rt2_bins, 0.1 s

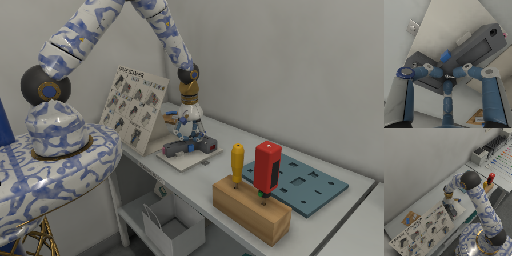R 482 -44 848, 0 1 -100, -9 100 1, 22, tips 0 -19 132, 16 9 133, -16 9 133. Base. Camera -73 -743 1303, 57 71 -42, 77 -64 -5

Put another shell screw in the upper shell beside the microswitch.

0 128 128 128 128 128 128 233 128 130 128 126 127 128 130 127 128 128 128 128
